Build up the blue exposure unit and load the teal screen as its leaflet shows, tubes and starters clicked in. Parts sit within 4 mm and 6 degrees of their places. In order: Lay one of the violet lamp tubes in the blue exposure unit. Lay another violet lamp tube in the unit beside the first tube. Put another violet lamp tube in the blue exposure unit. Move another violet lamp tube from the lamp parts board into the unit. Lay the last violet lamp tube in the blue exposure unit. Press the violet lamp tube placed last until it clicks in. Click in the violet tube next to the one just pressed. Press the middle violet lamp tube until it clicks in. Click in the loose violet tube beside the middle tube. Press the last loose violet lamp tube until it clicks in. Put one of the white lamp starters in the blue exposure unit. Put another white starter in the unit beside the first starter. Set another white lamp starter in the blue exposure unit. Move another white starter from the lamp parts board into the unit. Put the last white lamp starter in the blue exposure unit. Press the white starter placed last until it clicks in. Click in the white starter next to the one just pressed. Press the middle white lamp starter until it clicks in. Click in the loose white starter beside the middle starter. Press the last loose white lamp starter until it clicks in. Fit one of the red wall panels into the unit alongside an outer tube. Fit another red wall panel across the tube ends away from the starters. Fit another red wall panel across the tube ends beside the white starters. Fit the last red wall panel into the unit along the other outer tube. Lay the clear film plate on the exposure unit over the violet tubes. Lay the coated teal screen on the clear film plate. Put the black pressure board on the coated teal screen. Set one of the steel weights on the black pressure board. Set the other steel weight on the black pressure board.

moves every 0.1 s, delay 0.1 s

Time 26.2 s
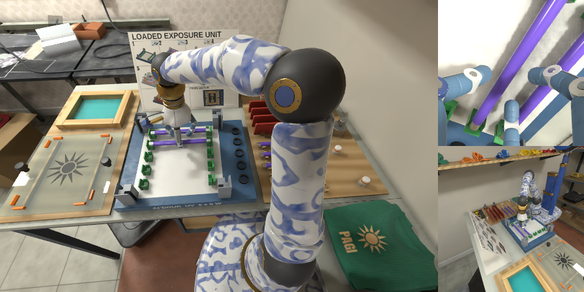C554 R470624356498600503492497600044t500468646i525515646m475515646e528539301 E495553

R549499493
R549503493
R549504493m499500500
R550504493
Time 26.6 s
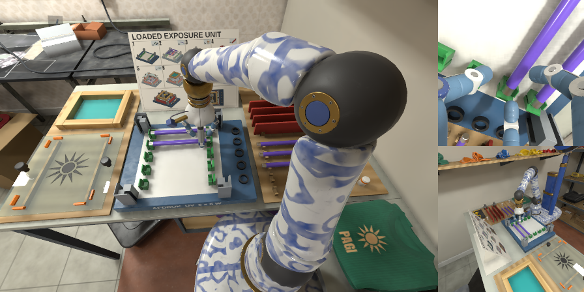C554 R490622353498600502492497600045t500469646i526515646m474515646e533533288 E495553

R550504493
R549505493
R549505493
R550504493
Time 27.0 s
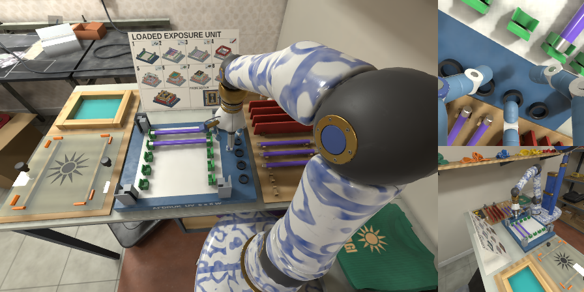C554 R512624349498600502492498600046t500469646i526515646m473515646e533531277 E495553

R550504493
R549504493499500498500
R549505493
R550505493
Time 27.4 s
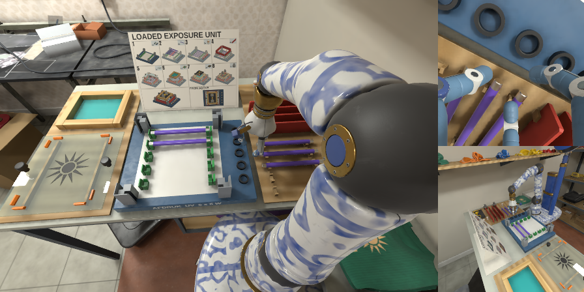C554 R533626345499600501492499600046t500469646i526515646m473515646e533530272 E495553

R549504493
R548504493
R544504494
R536503495500501499500
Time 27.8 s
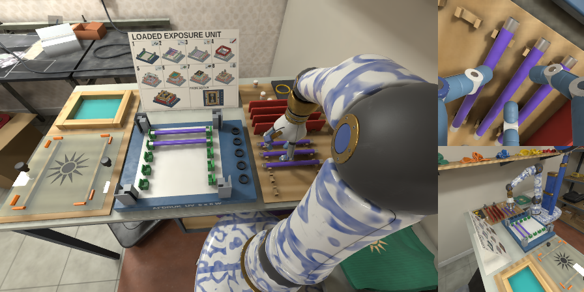C554 R555628341499600500492500600046t500469646i526515646m473515646e536530272 E495553

R521502498
hold
R501500500
hold
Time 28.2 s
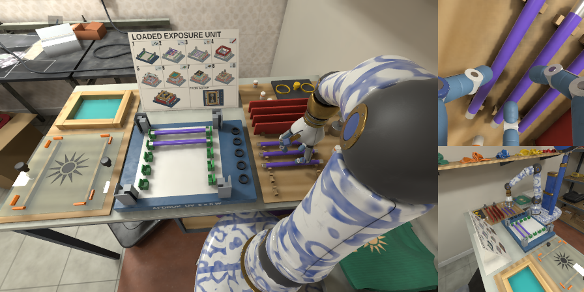C554 R565629340500600500493500600046t500469646i526515646m473515646e538531273 E495553

R500501499t500502500i498499500m502499500
R500508497t500508500i493496500m507496500
R501516494t500511500i490494500m510494500
R501519493t500511500i490494500m510494500
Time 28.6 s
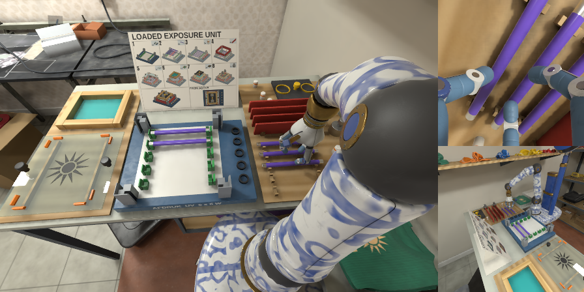C554 R565631339500600500493500600041t500472646i524514647m475514647e538531274 E495553

R501517493t500505498i493496497m507496497
R501510496500500499500t500513494i484490491m517491491
Rt500510495i488493493m512493493
Rt500511496i490493495m510493495
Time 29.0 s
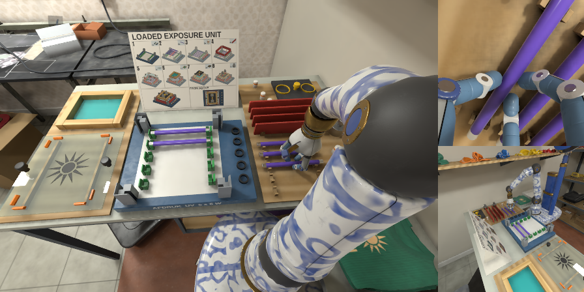C554 R565637337500600500493500600017t500481645i513508644m487508644e539531275 E495553

Ri493493496m506494496
Rt500512495i493493496m507493496
R500501500t500513494i493493495m507493495
Rt500515493i491492494m509492494
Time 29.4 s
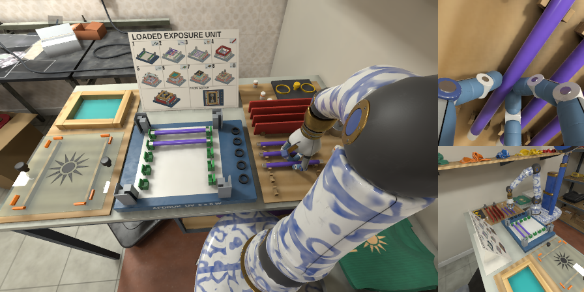C554 R565637337501600500493500600010t500481646i507507642m493507642e539531275 E495553

R500498500
R499484501t500517492i490491493m510491493
R497469501t500517492i489490492m511490492
R484465501t500518491i488489491m512490491
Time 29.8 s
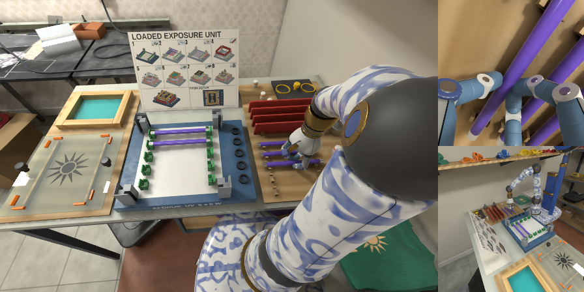C554 R565635337501600500493500600009t500482646i506507642m493507642e538531273 E495553

R468470502
R456482503t500520490i486488490m514489490
R450493503499500501500i485488488m514488489
R447497503t500521489i485487488m515487488
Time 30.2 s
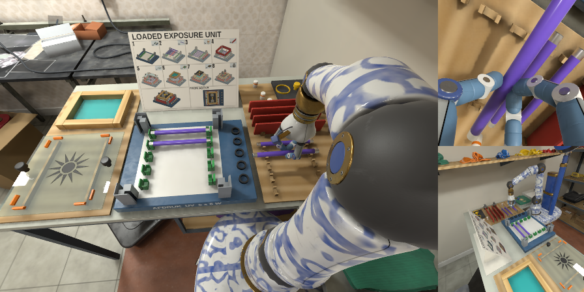C554 R553622338501600501493499600008t500482646i506507642m494507642e532530266 E495553

R446498502t500521488i484487486m516487487
R446499502t500522488i483486486
R446499503499500501500t500523487i482486485m517486486
R446498503m518485485
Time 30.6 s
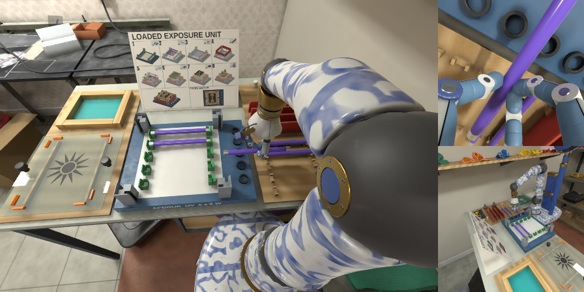C554 R530621340501600500493500600008t500482646i505507642m494507642e530530265 E495553

R447498503t500524486i481485483m519485484
R447498503t500525486i480484483m520484483
R446499503t500525485i480484482m520484482
R446499503t500526484i479483481m521484481
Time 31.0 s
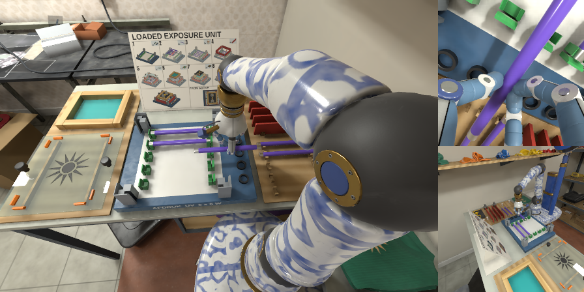C554 R507620341501600500493500600008t500483646i505508642m494507642e531530270 E495553

R447499503t500527484i478483480m522483480e505505534
R447499503t500527483i477482479m523483479
R449500503500500501500
R456507502i478482479m522483479
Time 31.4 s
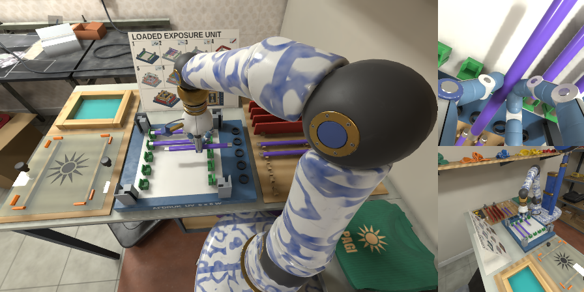C554 R483620343501600500493500600008t500483645i505508642m494508642e532532284 E495553

R468514502
R483511501500500501500m522483480
R494504500
hold
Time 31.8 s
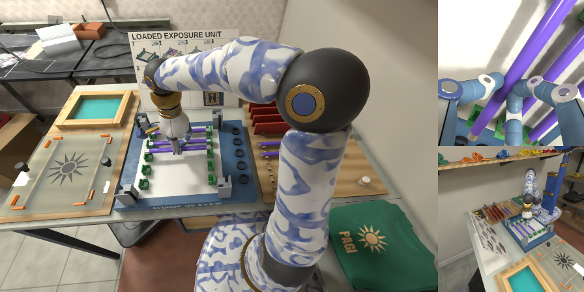C554 R469624344501600500493500600008t500483645i505508642m494508642e529537297 E495553

hold
R501504499502500500500
R501508497503500499500
R501510498
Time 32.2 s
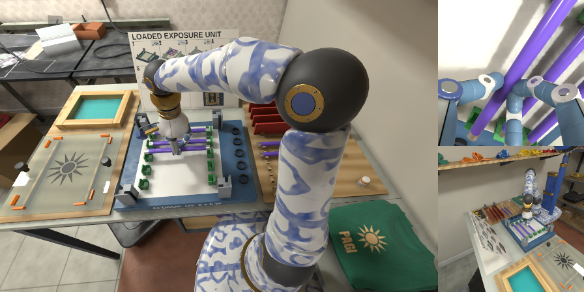C554 R469625344500600501493499600008t500483645i505508642m494508642e529536296 E495553

R500510500
R500509500
R500507499
hold
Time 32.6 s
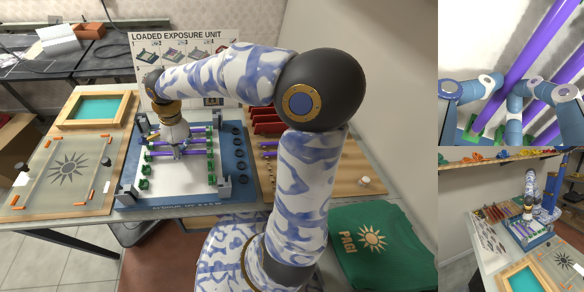C554 R469629344501600503493497600008t500483645i505508642m495508642e529537297 E495553

R500501500
Rm522483479
hold
Ri478483480m522483480
Rt500518489i486488488m514488488
R500500500t500500498i505499500m495499500
Rt500488501i519508504m481507504
Rt500486502i523509505m479508505
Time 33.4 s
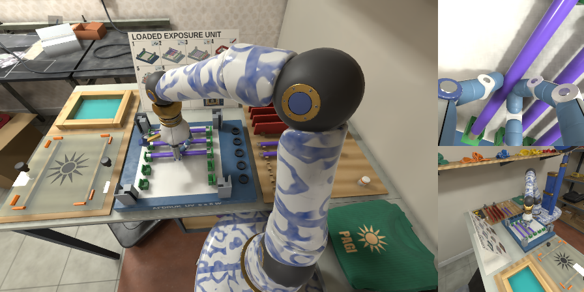C554 R469630344501600503493497600009t500482645i506508642m494508642e529537297 E495553

Rt500487502i523509505m479508505
Rt500495501i510503502m491504502
R500497500i502500500
R501493500t500501500i498499500m501500500
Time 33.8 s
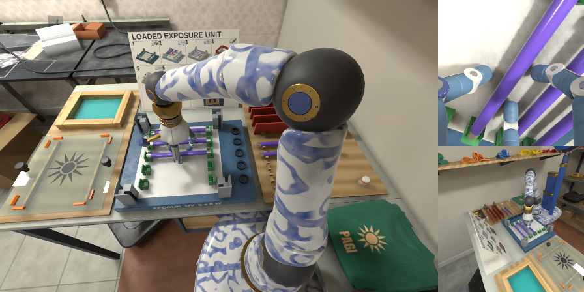C554 R469630344501600503493497600049t500468647i529517647m472516647e529537297 E495553

R506482501
R515473502
R531480503
R546493505
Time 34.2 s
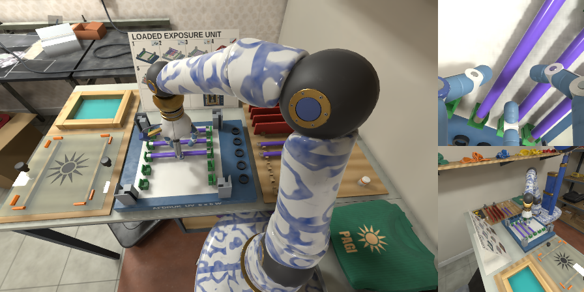C554 R472623344501600503493497600047t500469647i527516647m473516647e530535292 E495553

R552502506
R553505506
R554505506500500500500
R554505505
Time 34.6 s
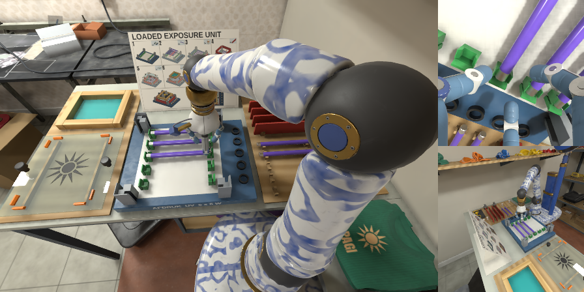C554 R494622346501600502493498600047t500469647i527516647m473516647e532531280 E495553

R554506506499500500500
R553506506
R553505506
R553505505
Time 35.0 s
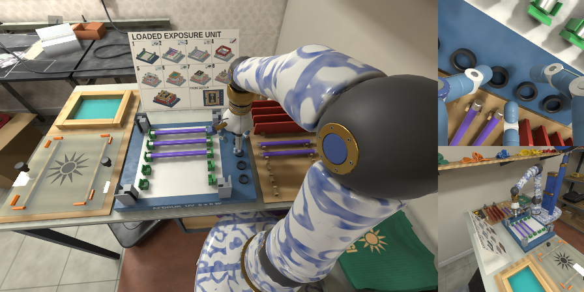C554 R518624348500600501493499600047t500469647i527516647m473516647e533531274 E495553

R553506506
R554506506500500500500
R554506506
R553506506
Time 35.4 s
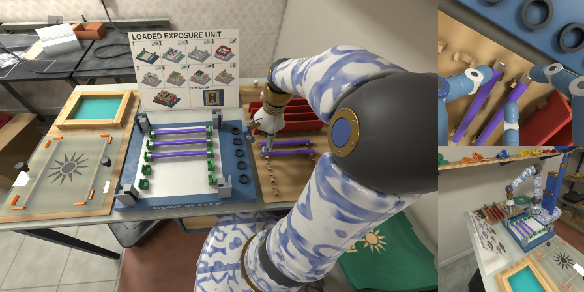C554 R541627349499600500493500600047t500469647i527516647m473516647e537531276 E495553

R547505505
R539504504
R523502503
hold
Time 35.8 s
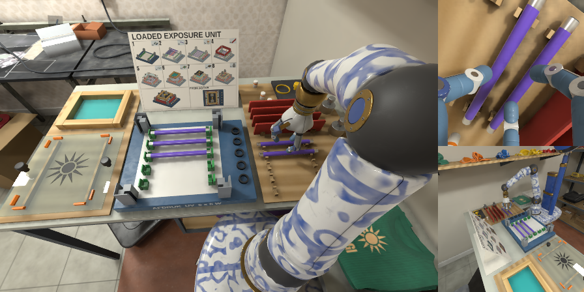C554 R562629351499600500493500600047t500469647i527516647m473516647e543532281 E495553

hold
hold
hold
hold
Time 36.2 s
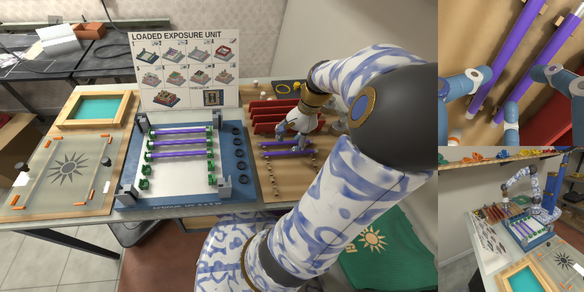C554 R564629351500600500493500600047t500469647i527516647m473516647e544532281 E495553

R501509497t500506500i494497500m505497500
R502517493t500512500i490494500m510494500
R502520493t500513500i489494500m511494500
R502518493t500504499i497499499m503498499
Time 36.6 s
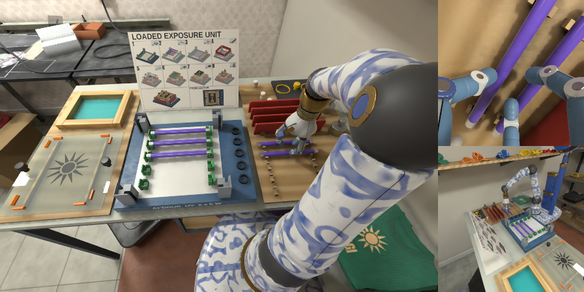C554 R564634349500600500493500600032t500477647i521512647m479512647e545532282 E495553

R501511496t500508496i488493494m511494495
Ri491495495m508495495
Rt500508497i491494496m509495496
Rt500509497m505496498
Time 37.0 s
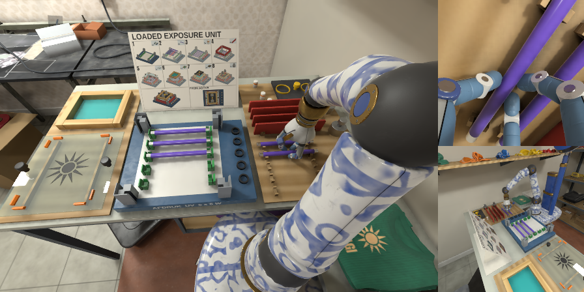C554 R565638348500600500493500600017t500481646i512508644m488508644e546533283 E495553

Rt500510496i495495498m504495498
Rt500512495i495494497m504494498
Ri494493496m505493497
R500497500t500513494i494492495m505493496
R500483500t500514494i493491495m506492496
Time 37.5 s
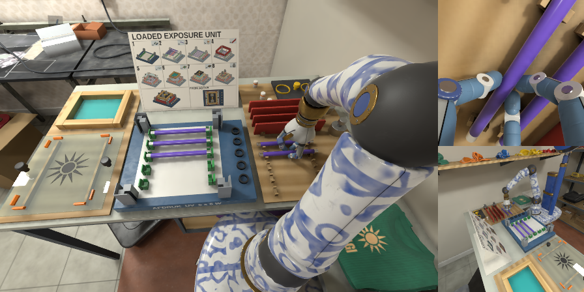C554 R565638348500600500493500600014t500481646i510508644m490508644e546533283 E495553

R498469500t500515493i493490495m507491495
R484465497
R469470495t500517492i492489494m508490494
R457481492t500516492i487491491m512491491
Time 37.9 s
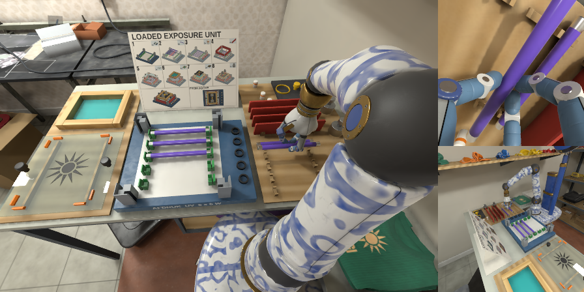C554 R560625347500600500493500600013t500481646i509507644m490507643e541531277 E495553

R451493490
R448498490499500500500t500518491i487490490m512490491
R447498490
R448498490t500519490i489489491m511490492
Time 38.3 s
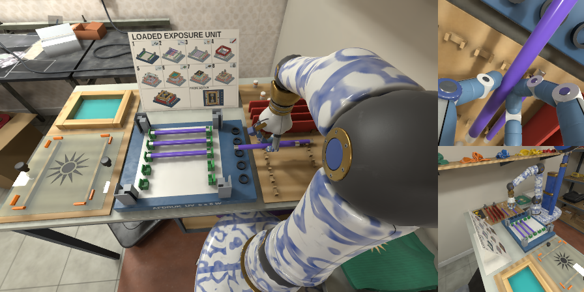C554 R538622344501600500493500600009t500481646i506507641m494507641e533530270 E495553

R448498489t500520490i488489491m512489491e488500491
R448498489t500521489i487488490m513489490e490501494
R448498490499500501500t500521488i486488489m514488489e495501498
R448498490t500522488i486487488
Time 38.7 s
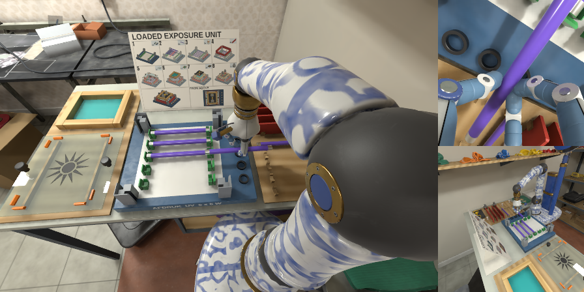C554 R516621340501600500493500600009t500482646i505507641m494507641e528530265 E495553

R447498490t500523487i485486487m515487488
R447498490i484486486m516487487
R448498490t500524486i483486486
R449498490499500501500i482485484m518486485
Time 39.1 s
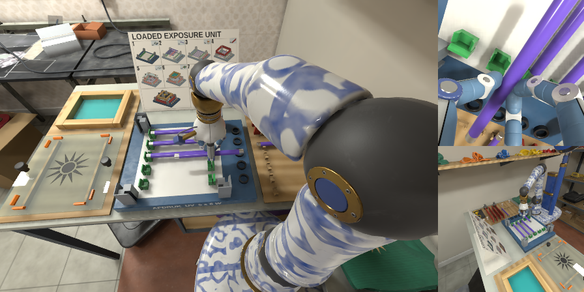C554 R493620336501600500493500600008t500482646i505507641m494507641e528530268 E495553

R449500490t500525485i481485483m519486484
R457507492
R469513494t500527484i480484482m520485483e503507536
R483510497t500527483i479484481m521484482e502505523
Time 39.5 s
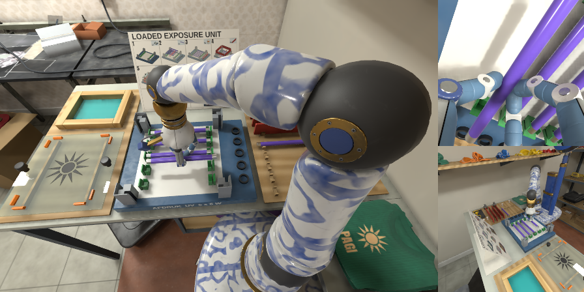C554 R473622332501600500493500600008t500482646i505507641m494507641e531532282 E495553

Rt500528483i478483480m521484481
R499500500t500529482i478483479m522484480
Rt500529481i477482478m523483479
R500501500
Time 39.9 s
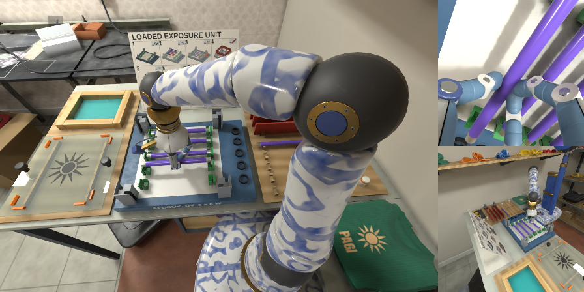C554 R470624332500600500493500600008t500482646i505507641m494507641e531533288 E495553

R501506499501500500500t500530480i476482476m524482477
R501512499503500500500
R500513499t500531479i474481475m525482476
R500510499t500532478i474481473m526481474
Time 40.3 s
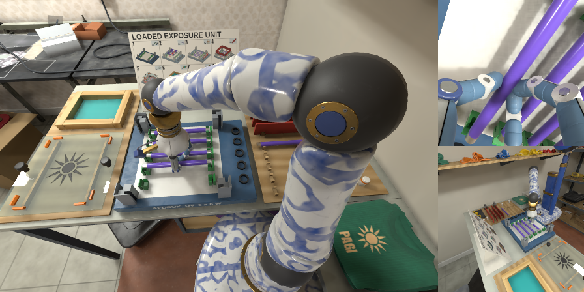C554 R470628332500600502493498600007t500482645i505507641m495507641e531533288 E495553

R500508500
R500507500t500533477i473480472m527481473
hold
Rt500534476i472480471m527480472
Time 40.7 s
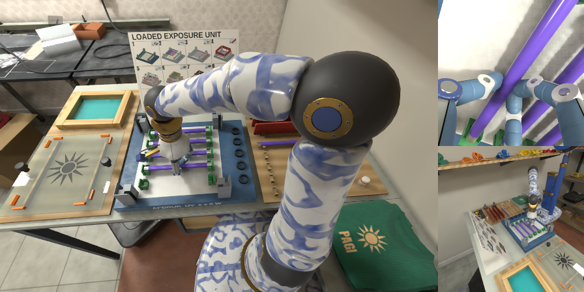C554 R470631332500600503493497600007t500483645i505507641m495507640e531534289 E495553

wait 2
Rt500530479i475482475m524482476
Rt500515491i491491492m509491493
R499500500t500494500i513504504m487504504
Rt500487501i522509505m479509506
Rt500486502i525510506m476510506
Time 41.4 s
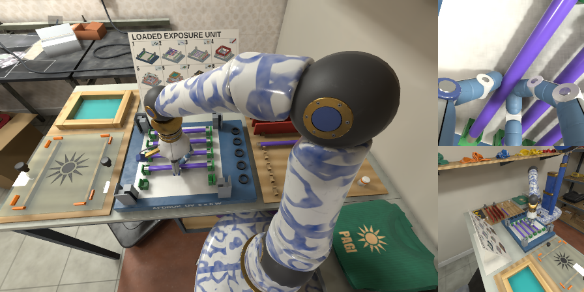C554 R470631332500600503493497600010t500481645i506508641m493508641e531534289 E495553

Ri517507503
R501497500t500497500i506502501m495502501
R501493500t500501500i500499500
R505482502i498499500m502499500
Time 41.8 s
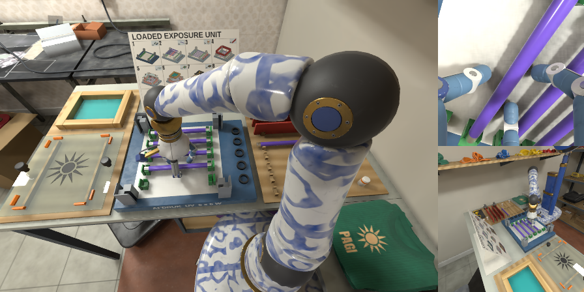C554 R470631331500600503493497600050t500467647i529516647m471517647e531534289 E495553

R512474505
R526480509
R539491514
R545499517
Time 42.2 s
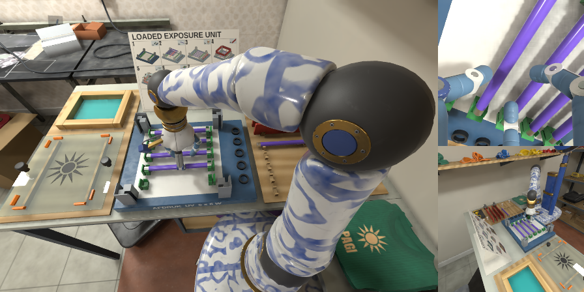C554 R476622334500600503493497600046t500469647i527515647m473516647e531531280 E495553

R547504517
R547505517
R547505517
R547505517
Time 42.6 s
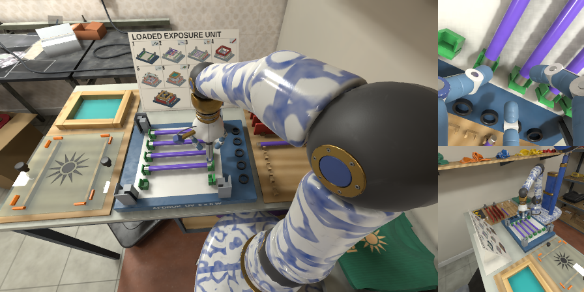C554 R496623340500600502493498600046t500469647i527515647m473516647e530530272 E495553

R547505517
R547504517500500500500
R547504517
R546505517
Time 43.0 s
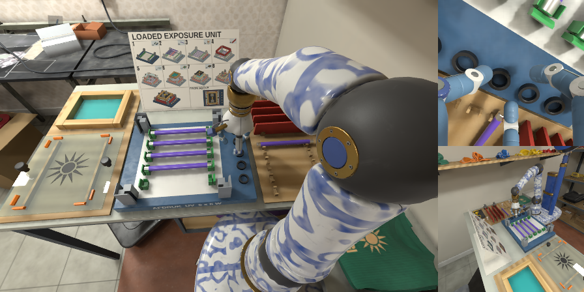C554 R517625347499600501493499600046t500469647i527515647m473516647e533531274 E495553

R546505517
R547505517
R547505517
R547504517
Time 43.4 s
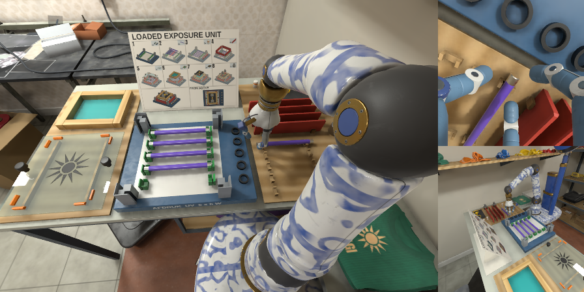C554 R538627354499600501493499600046t500469647i527515647m473516647e540532280 E495553

R546504516
R542504515e524508515
R533504513
R519502507500500500500
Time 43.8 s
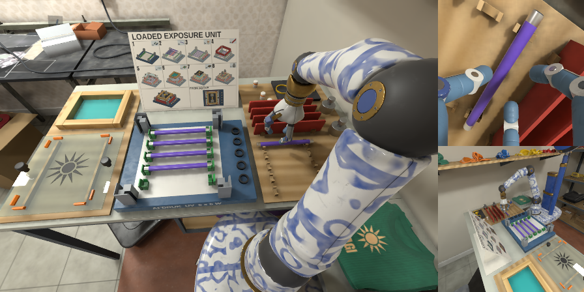C554 R558629361500600500493500600046t500469647i527515647m473516647e550535287 E495553

R506500502
hold
hold
hold
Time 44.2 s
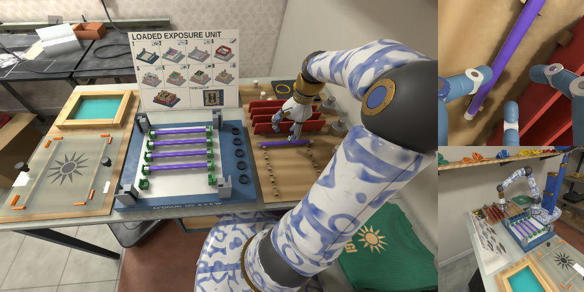C554 R563629363500600500493500600046t500469647i527515647m473516647e553536289 E495553

hold
R501509497t500506500i495497500m505497500
R503517494t500512500i490495500m510494500
R503519493500500499500t500513500i490494500m511494500
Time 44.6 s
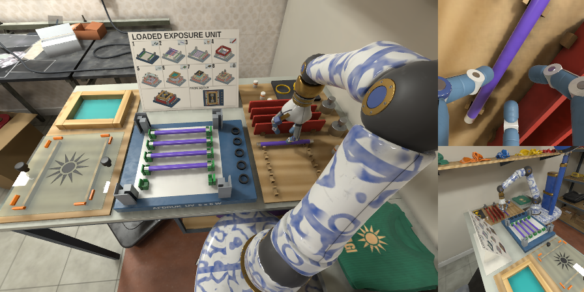C554 R563632362500600500493500600041t500472647i525514647m475514647e554536289 E495553

R502518493t500503499i497498499m503498499
R502511495t500506497i492495496m509495496
Rm506496497
R500500500t500507498i493496497m507496497
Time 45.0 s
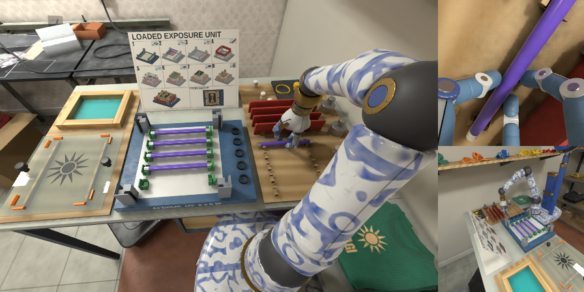C554 R564638359501600500493500600021t500480646i516509645m485509645e554536290 E495553

Rt500507497i495496498m505496497
Rt500508497i495496498m505495497
Rt500510496i495495498m505495497
Rt500511496i495494497m505494497
R500497500t500512495i495493497m506493497
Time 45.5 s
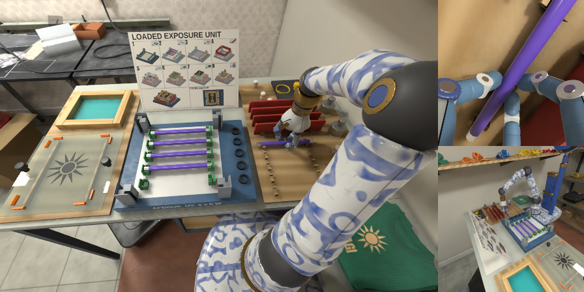C554 R564638359501600500493500600016t500481646i512508644m488508644e554536290 E495553

R500484501i494493496m506493496
R498471500i491493495m509493495
R487466494t500513494i490493494m510492494
R475468488t500514494i490492494m510492494
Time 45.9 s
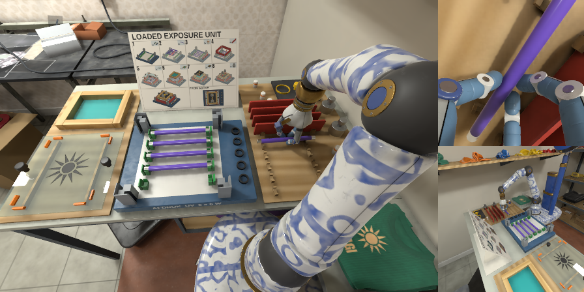C554 R564631359501600500493500600014t500481646i511508644m490508644e552535287 E495553

R463480484t500516493i490491493m510491493
R456492481t500516492
R454498479t500517492i490490493m511490492
R454499479t500518491i489490492
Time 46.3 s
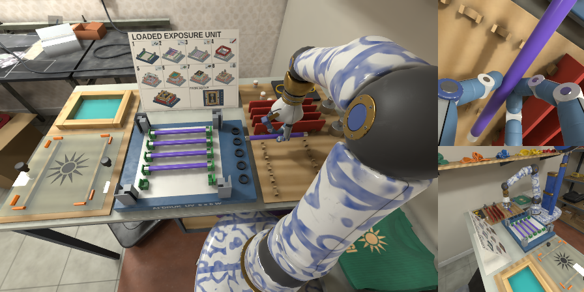C554 R549622353501600501493499600010t500482646i507508642m493508642e540531278 E495553

R454498479m512489491
R454498479t500519490i488489491m513488490
R454498479t500520490i487488490
R454498479498500501500t500521489i486488489m514487489
